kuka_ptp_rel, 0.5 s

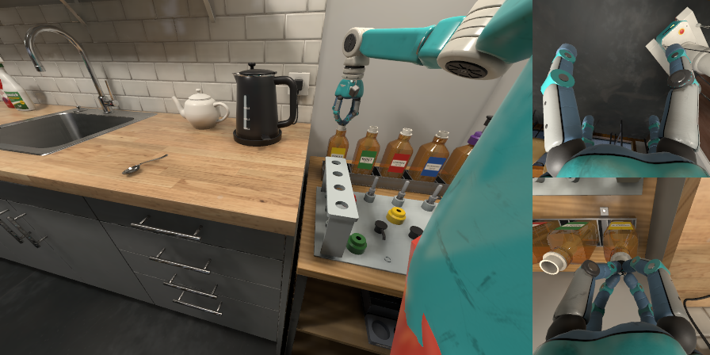R joints 23 70 -6 55 65 -93 -8, 385 -711 226, 0 -1 -100, 96 -28 1, 10, tips 0 -9 122, 11 0 121, 0 14 121, -12 0 121. L joints 66 59 -59 89 -96 92 -48, 507 315 290, 0 0 -100, 0 -100 0, 126, tips 0 73 123, 73 0 123, 0 -73 123, -73 0 123. Torso joints 560. Base. Head -47 33. Camera 137 -65 414, 57 -61 -54, -73 -68 0

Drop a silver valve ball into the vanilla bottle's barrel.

R: PTP_REL {A1 -0.44, A2 0.07, A3 0.19, A4 0.53, A5 0.15, A6 -0.02, A7 0.28}
R: GRIP(17.6)
R: SET_thumb({thumb_x 0.0, thumb_y -9.0, thumb_z 2.6})
R: SET_index({index_x 9.6, index_y 0.0, index_z 2.2})
R: SET_middle({middle_x 0.0, middle_y 10.2, middle_z 3.0})
R: SET_ring({ring_x -9.2, ring_y 0.0, ring_z 2.0})
